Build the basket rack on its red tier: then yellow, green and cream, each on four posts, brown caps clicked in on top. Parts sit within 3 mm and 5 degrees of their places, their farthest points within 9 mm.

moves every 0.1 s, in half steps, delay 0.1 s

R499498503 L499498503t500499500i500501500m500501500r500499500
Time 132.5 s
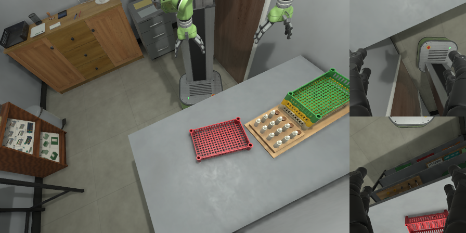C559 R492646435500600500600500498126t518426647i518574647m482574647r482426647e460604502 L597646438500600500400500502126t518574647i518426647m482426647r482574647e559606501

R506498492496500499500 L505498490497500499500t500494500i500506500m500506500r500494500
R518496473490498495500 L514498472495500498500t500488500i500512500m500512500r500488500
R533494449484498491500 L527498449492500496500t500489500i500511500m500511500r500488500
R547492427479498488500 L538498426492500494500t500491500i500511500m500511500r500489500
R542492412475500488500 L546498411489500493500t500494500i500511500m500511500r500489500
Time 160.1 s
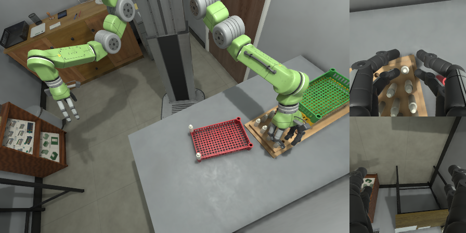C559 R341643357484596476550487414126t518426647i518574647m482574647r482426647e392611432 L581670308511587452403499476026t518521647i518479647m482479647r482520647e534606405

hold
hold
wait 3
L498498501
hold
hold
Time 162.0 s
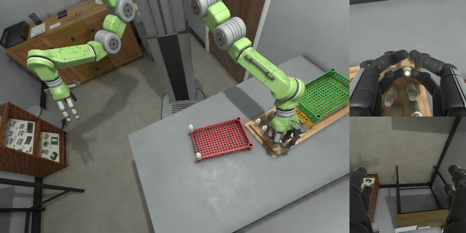C559 R341643357484596476550487414126t518426647i518574647m482574647r482426647e392611432 L582678308512587452403500476000t518508645i518494644m482488646r482512646e535607403

L501478502
L498460501500502500500m500501501r500500501
L493448498500512500500
L489450498500522500500m500503500
L485460494500532500500r500498500
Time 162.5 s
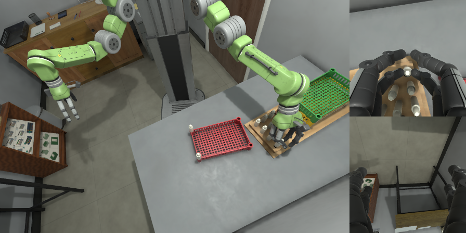C559 R341643357483596476550487414126t518426647i518574647m482574647r482426647e392611432 L581670308509587451402500481006t518511646i518489647m482487647r482513647e535606404

L481474494500538500500
L477482500500540500500r500497499e513494494
L470486510500542500500m500503499e506500500
L464486525498542501500r500496499e499506511
L458486538501542502500e494508521
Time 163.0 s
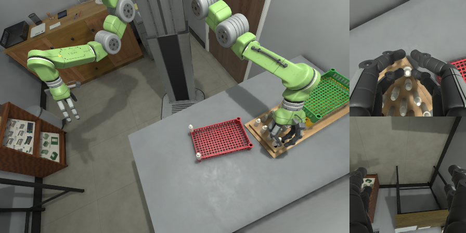C559 R341643357484596476550487414126t518426647i518574647m482574647r482426647e392611432 L575664308493587451401501515007t518511646i518489647m482487647r482513647e537604403

L449486555501540502500m500504499
L444486566500540500500r500496499
L439488580500540500500m500504498
L435488588501542502500r500496498
L435490594501540502500m500504498r500495498
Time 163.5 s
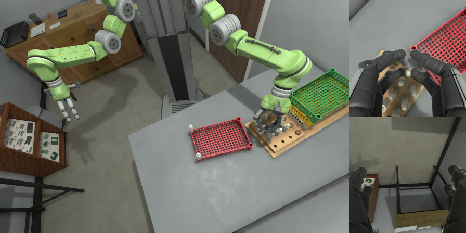C559 R341643357483596476550487414126t518426647i518574647m482574647r482426647e392611432 L562661321478587455411501545007t518511646i518489647m482487647r482513648e532609413

L437492593501536502500
L442500585503530501500m500505498
L452508569503526501500r500495498
L469518546503518501500
L484522527
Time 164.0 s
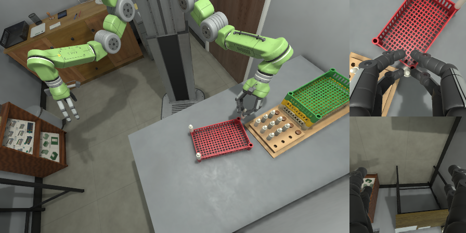C559 R341643357484596476550487414126t518426647i518574647m482574647r482426647e392611432 L546661344466587464429501571007t518512646i518489647m482487647r482513647e523613428

L494516513501504502500
L498506505501502502500
L501500502m500506498r500494498
hold
Lr500494497
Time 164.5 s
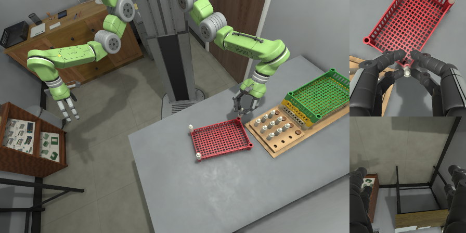C559 R341643357484596476550487414126t518426647i518574647m482574647r482426647e392611432 L544664346464586465431500572007t518511646i518489647m482487647r482512647e522614430

hold
L498506501
L495516498
L494524496
L497524497m500507497r500494498
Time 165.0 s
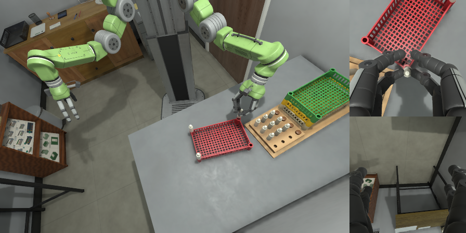C559 R341643357484596476550487414126t518426647i518574647m482574647r482426647e392611432 L544666345464587466431500572007t518511646i518489647m482487647r482512646e521615430

L498524501
L499526503
L499532504
L499534504m500507498
L499530503
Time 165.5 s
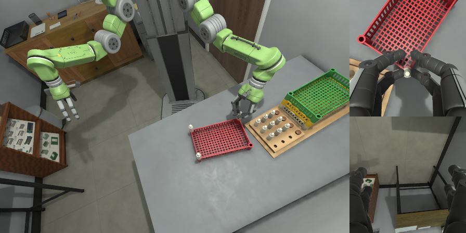C559 R341643358484596476550487414126t518426647i518574647m482574647r482426647e392611432 L544671345464587465431501572007t518511646i518489647m482488646r482512646e522616429

Lr500493499
L499518504m500506499r500493500
L499508504
L499504504
Lm500507499
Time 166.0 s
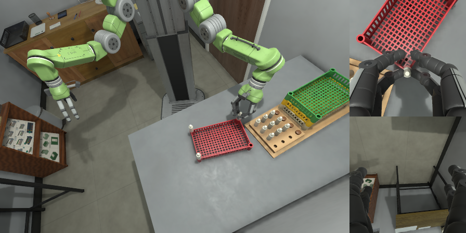C559 R341643357484596476550487414126t518426647i518574647m482574647r482426647e392611432 L544671345464587465431500572007t518511646i518489647m482487646r482512646e522617429

hold
L499506503r500493499
Lm500507498
L499504503t500506500i500494500m500501498r500499499
L499502503t500510501i500490500m500496499r500505499
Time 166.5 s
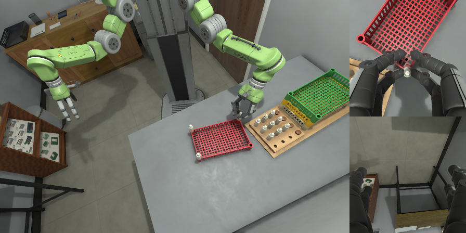C559 R341643357484596476550487414126t518426647i518574647m482574647r482426647e392611432 L544671345464587465431500572007t518511646i518489647m482488647r482512647e522616429

Lt500508500m500495499r500506499
Li500495500m500494499r500507499
Lm500495500r500506500
Lm500496501
L501486502500498500500
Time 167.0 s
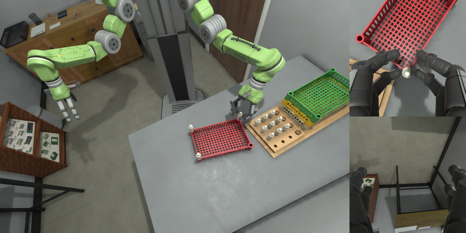C559 R341643357484596476550487414126t518426647i518574647m482574647r482426647e392611432 L544671345464587466431500572025t518521646i518479647m482481646r482520646e521617429

L504468499
L520462485500490500500
L544470462500478500500
L565482444500468500500
L577494434500464500500
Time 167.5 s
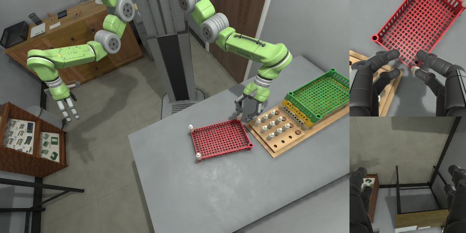C559 R341643357484596476550487414126t518426647i518574647m482574647r482426647e392611432 L549665340467587462424500565025t518521646i518479647m482479647r482521646e524614427

L580506432500462500500
Re500498500 L580510432499460498500e540490450
L572512439499462498500
L563514449497468499500
L547516463497476499500
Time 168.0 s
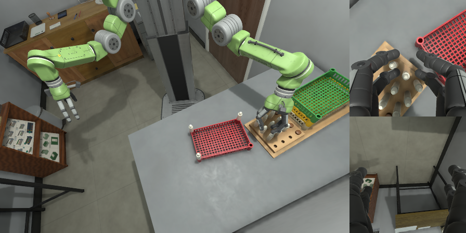C559 R341643357483596476550487414126t518426647i518574647m482574647r482426647e392611432 L569667323480587454407499537025t518521646i518479647m482479647r482521646e534610414

L528520478499484498500
L513516489
L503508497499496498500
L501500502
L499498503
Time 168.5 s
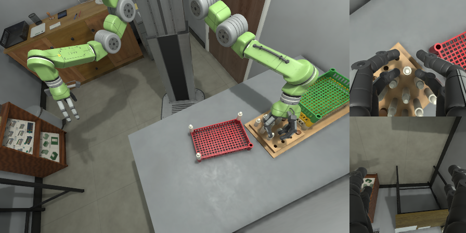C559 R341643357483596476550487414126t518426647i518574647m482574647r482426647e392611432 L575671318485587452404499528025t518521646i518479647m482479647r482521646e538608409

hold
L498506501t500496500i500505500m500505500r500495500
L500522500r500491500
L501532502t500496500i500505500m500505500r500496500
L501532502t500496500i500505500m500505500r500496500
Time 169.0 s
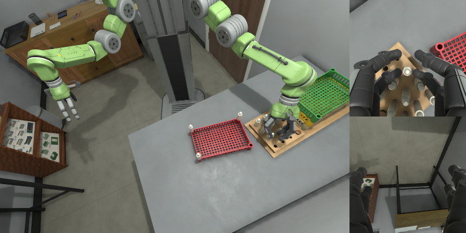C559 R341643357484596476550487414126t518426647i518574647m482574647r482426647e392611432 L575673318486587452404499528019t518518646i518482647m482482647r482517646e538609409

L499522503499500498500t500496500i500505500m500505500r500497500
Lt500498500i500501500m500501500r500499500
Lt500493497i500511495m500512495r500489496
L499498503t500485493i500523488m500524488r500476489
Lt500480489i500530482m500532481r500469482
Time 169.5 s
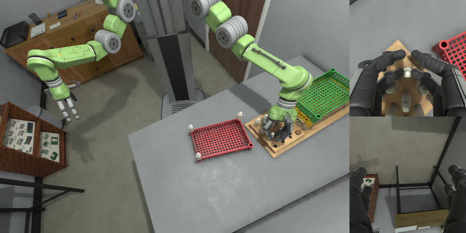C559 R341643357483596476550487414126t518426647i518574647m482574647r482426647e392611432 L575678318486587452404500528001t518510645i518492644m482488646r482513646e538610409

Lt500486492i500521488m500529483r500471483
L501488502t500493496i500511494m500521489r500479489
L499470503t500500499i500502499m500512495r500488495
L489452499t500506502i500492503m500503499r500498499
L472442493
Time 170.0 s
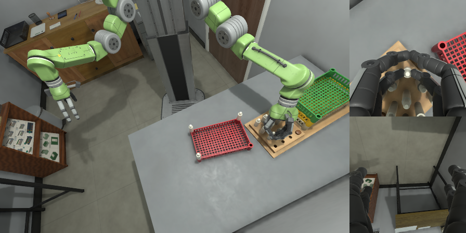C559 R341643357483596476550487414126t518426647i518574647m482574647r482426647e392611432 L575674318486587452404500528000t518509644i518496642m482488646r482512646e538609409

L447442486
L423448478t500492496i500511494m500517492r500482492
L413462475t500480489i500528483m500532481r500468481
L420476477t500474484i500535475m500541471r500458471
L439494483t500481489i500526482m500538475r500462475
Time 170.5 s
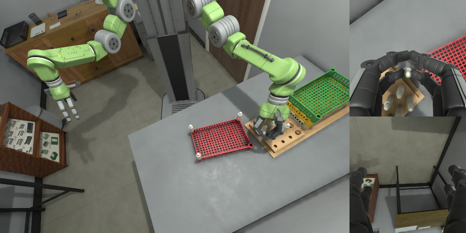C559 R341643357483596476550487414126t518426647i518574647m482574647r482426647e392611432 L561663313487587452404501528000t518508643i518497641m482489645r482512645e530608410

L463510491t500487493i500518489m500530482r500469482
L484514497t500494496i500509495m500522489r500478489
Lt500501500i500499500m500513495r500487495
Lt500508502i500490504m500503499r500497499
Li500490504m500503499r500497499
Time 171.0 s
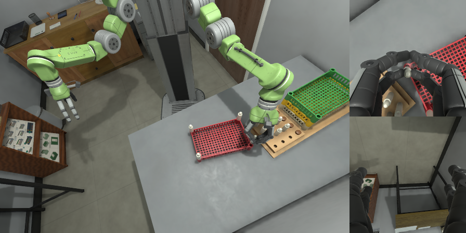C559 R341643357483596476550487414126t518426647i518574647m482574647r482426647e392611432 L552664310486587452404500528000t518509643i518496642m482489646r482512646e527609410

Lt500499500i500500501m500511496r500489496
Lt500483492i500522487m500528484r500472484
Lt500472484i500537474m500541471r500459471
Lm500541470r500458470
Lt500485491i500521486m500534478r500465478
Lt500492495i500513492m500527485r500473485
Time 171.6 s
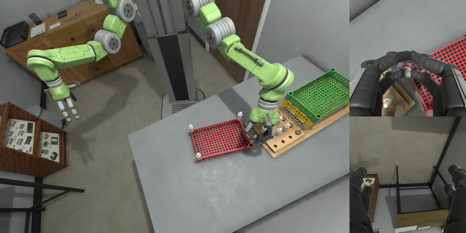C559 R341643357484596476550487414126t518426647i518574647m482574647r482426647e392611432 L552664310486587452404500528000t518507642i518497641m482489645r482512645e527609410

Lt500499499i500504498m500518492r500482492
L498500501t500505502i500494503m500508497r500492497
L497510492t500509503i500489504m500503499r500497499
L496518489503500501500i500490504m500503499r500497499
L497522492t500491495i500512493m500522489r500478489
L499520498t500475486i500532479m500537476r500463476
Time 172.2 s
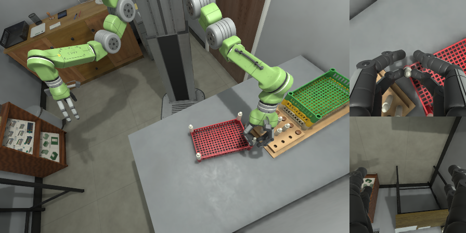C559 R341643357484596476550487414126t518426647i518574647m482574647r482426647e392611432 L552666309486587453404499528011t518516645i518488644m482488646r482513646e527609408

L499520503t500472483i500536473m500542468r500458469
L499520503t500482490i500525483m500538474r500461474
L499528504t500488494i500516490m500531481r500468482
L499534504t500495497i500508496m500523488r500477488
L499538504t500502500i500499501m500514494r500486494
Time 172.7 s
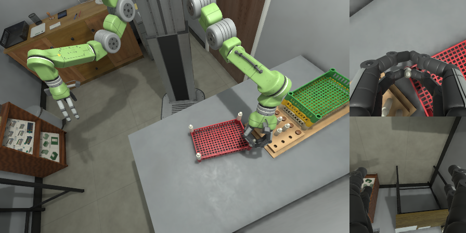C559 R341643358484596475550486414126t518426647i518574647m482574647r482426647e392611432 L552670308486587452404500528000t518508641i518498640m482489645r482512645e527609407

L499538504t500508503i500490505m500504499r500496499
Lt500509504i500488505m500502500r500497500
Lt500499500i500501500m500512496r500488496
L498520507t500482492i500523487m500529485r500471486
L498512507t500471482i500538472m500542470r500458471
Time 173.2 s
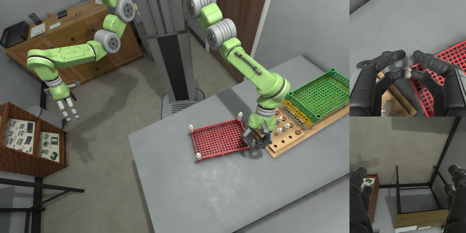C559 R341643358484596475550486414126t518426647i518574647m482574647r482426647e392611432 L552672308486587452404500528005t518513643i518492643m482489645r482512644e528610406

L499508504t500478486i500530477r500458471
L499504504t500485491i500520486m500535478r500465478
Lt500492496i500512493m500527485r500473486
Lt500499499i500503499m500519492r500481492
Lt500505502i500494503m500509497r500491497
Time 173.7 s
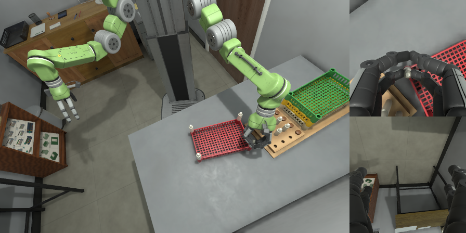C559 R341643357484596476550487414126t518426647i518574647m482574647r482426647e392611432 L552671308486587453404500528000t518508641i518497640m482489645r482512645e527610407

Lt500510504i500488506m500503500r500498500
Lt500507503i500491504m500505499r500496499
Lt500490495i500513492m500523488r500477489
Lt500474486i500533477m500538475r500462476
Lt500473484i500535474m500542469r500458470
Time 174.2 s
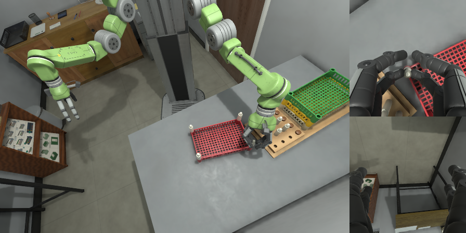C559 R341643357484596476550487414126t518426647i518574647m482574647r482426647e392611432 L552671308486587453404500528000t518509642i518496640m482489645r482512645e527610407

Lt500483490i500523485m500538475r500462475
Lt500489494i500515492m500531482r500469482
Lt500496498i500506498m500522489r500478489
Lt500503501i500498502m500513495r500487495
Lt500509503i500488505m500503499r500497499
Lt500509503i500488505
Lt500497499i500503499m500514494r500486494
Lt500480491i500525485m500531483r500469483
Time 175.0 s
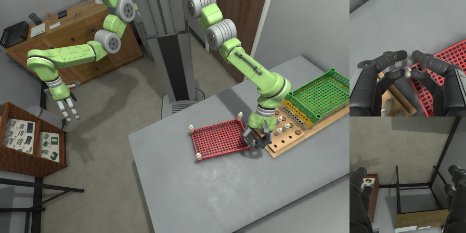C559 R341643357484596476550487414126t518426647i518574647m482574647r482426647e392611432 L552671308486587453404500528010t518516644i518489644m482488646r482513646e527610407

Lt500470482i500538471m500543469r500458469
Lt500479487i500529478r500458470
Lt500485491i500521486m500536477r500464477
Lt500492495i500513493m500528484r500472484
Lt500498499i500504499m500520491r500480491
Lt500505502i500495503m500510496r500490496
Lt500510504i500487506m500503500r500498500
Li500489505
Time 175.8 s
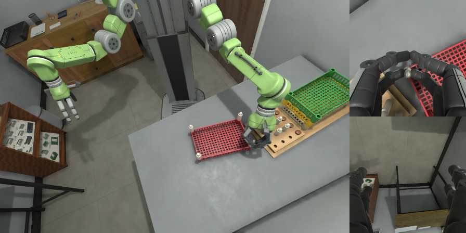C559 R341643357484596476550487414126t518426647i518574647m482574647r482426647e392611432 L552671308486587453404500528000t518510642i518496641m482489645r482512645e527610407

Lt500493496i500509495m500520491r500481491
Lt500476487i500531480m500535478r500465478
Lt500471483i500537472m500542469r500457469
Lt500482489i500525482m500539472r500461473
Lt500489494i500517490m500532481r500468481
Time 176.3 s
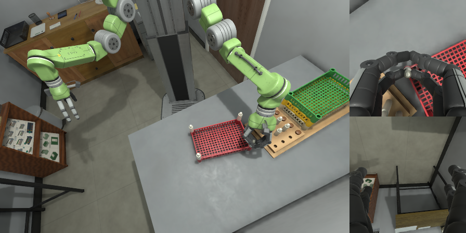C559 R341643357484596476550487414126t518426647i518574647m482574647r482426647e392611432 L552671308486587453404500528000t518507641i518498639m482489645r482512645e527610407

Lt500495498i500508496m500524488r500476488
Lt500502501i500500501m500515494r500485494
Lt500508503i500490504m500505498r500495498
Lt500509503i500488505m500502499r500497499
Lt500501500i500498501m500510496r500490496
Lt500484492i500521488m500528485r500472485
Lt500472484i500537473m500541471r500459471
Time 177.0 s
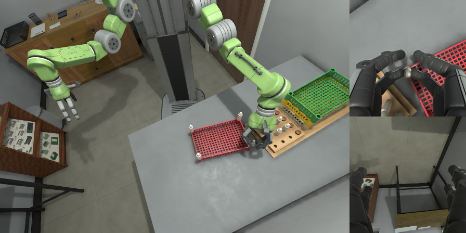C559 R341643357484596476550487414126t518426647i518574647m482574647r482426647e392611432 L552671308486587453404500528011t518515644i518488644m482488645r482513645e527610407

Lt500477486i500531477m500542469r500458470
Lt500485492i500521486m500536477r500464477
Lt500492496i500513493m500528484r500472485
Lt500498499i500504499m500520491r500480491
Lt500505502i500495503m500510496r500490496
Lt500510504i500488506m500503500r500498500
Li500489505
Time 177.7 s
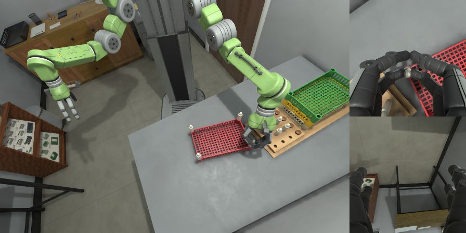C559 R341643357484596476550487414126t518426647i518574647m482574647r482426647e392611432 L552671308486587453404500528000t518509642i518496641m482489645r482512645e527610407

Lt500493497i500510495m500519491r500480491
Lt500482492i500523487m500528485r500472485
L499504504t500489495i500514492m500519490r500480490
L499502504t500507502i500491503m500503498r500496498
Lt500515504i500480506m500492501r500508501
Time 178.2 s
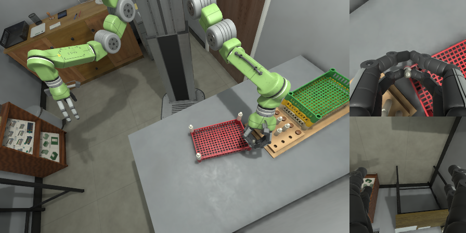C559 R341643357484596476550487414126t518426647i518574647m482574647r482426647e392611432 L552671308486587453404500528000t518508642i518497641m482489645r482512645e527610407

Lt500515504i500480506m500490501r500510501
Lt500509503m500490502r500510502
L499494503t500502501i500495501m500495501r500505501
L502476506i500499500m500499500r500501500
L510460511501504497500t500499500i500501500
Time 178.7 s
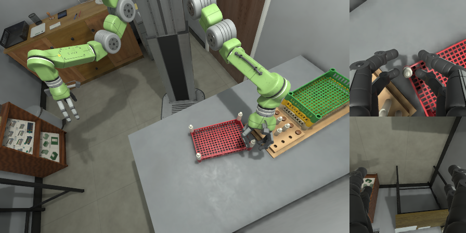C559 R341643357483596476550487414126t518426647i518574647m482574647r482426647e392611432 L552671308486587453404499528030t518524646i518477647m482478647r482522647e527610407

L534456531505510496500t500499500
L559464554508518493500t500499500
L579476570512522492500t500499500i500501500
L587484576513524489500
L590488577513526489500t500499500i500501500
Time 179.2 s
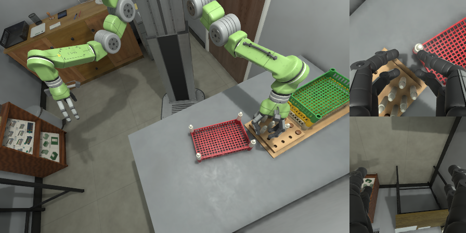C559 R341643357484596476550487414126t518426647i518574647m482574647r482426647e392611432 L562663318485590459407502538028t518522646i518478647m482479646r482521646e531607410

L588490580513526489500
L588490578513526489500
L586490578515526489500
L586492578515526489500
L586492578515526489500
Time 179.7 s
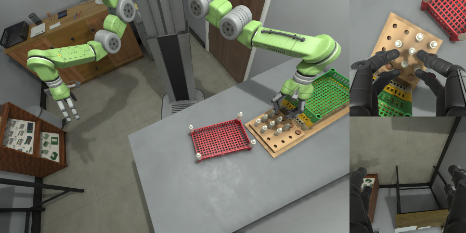C559 R341643357484596476550487414126t518426647i518574647m482574647r482426647e392611432 L587661340486596474420505560026t518521646i518479647m482479646r482521646e542603412

L586492578513526489500
L586490578513526487500
L586490578513526487500
L586490578514526487500
L583492577515524489500
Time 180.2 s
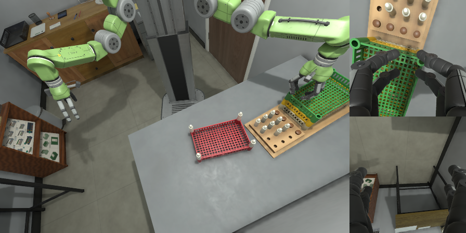C559 R341643357484596476550487414126t518426647i518574647m482574647r482426647e392611432 L607659358491599487435504576026t518521646i518479647m482479646r482521646e552598415

L580494574513524489500
L571500567511522490500
L559504556509518490500
L539510540506512494500
L520512523502506495500
